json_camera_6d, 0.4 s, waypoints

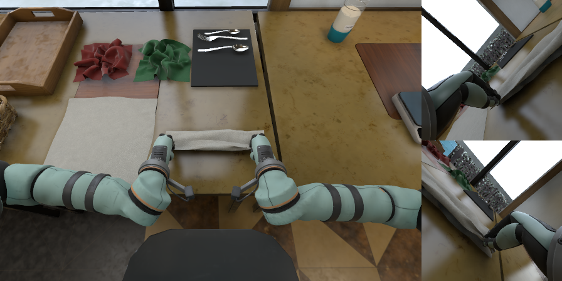R 115 17 564, 0 1 100, -1 -100 1, 0, tips 11 32 105, 16 42 105, 3 41 105. L -109 18 564, 0 2 100, 1 100 -2, 0, tips 11 -34 105, 18 -39 104, 4 -41 106. Base. Head 0 52. Camera 542, 0 -46 -89
{"right": {"position": [0.115, 0.017, 0.564], "rotation": [-1.000, 0.006, -0.005, -0.006, -1.000, 0.014], "gripper": 0.000, "thumb": [0.011, 0.032, 0.105], "index": [0.016, 0.042, 0.105], "middle": [0.003, 0.041, 0.105]}, "left": {"position": [-0.109, 0.018, 0.564], "rotation": [1.000, -0.005, 0.005, 0.005, 1.000, -0.019], "gripper": 0.000, "thumb": [0.011, -0.034, 0.105], "index": [0.018, -0.039, 0.104], "middle": [0.004, -0.041, 0.106]}, "base": [0.000, 0.000, 0.000], "head": [0.001, 0.899]}

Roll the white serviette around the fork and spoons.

{"right": {"position": [0.115, 0.031, 0.570], "rotation": [-1.000, 0.006, -0.005, -0.006, -1.000, -0.007], "gripper": 0.000, "thumb": [0.014, 0.049, 0.099], "index": [0.016, 0.032, 0.101], "middle": [0.003, 0.038, 0.103]}, "left": {"position": [-0.109, 0.032, 0.570], "rotation": [1.000, -0.005, 0.005, 0.005, 1.000, 0.001], "gripper": 0.000, "thumb": [0.015, -0.051, 0.099], "index": [0.016, -0.031, 0.101], "middle": [0.004, -0.035, 0.103]}, "base": [0.000, 0.000, 0.000], "head": [0.001, 0.899]}
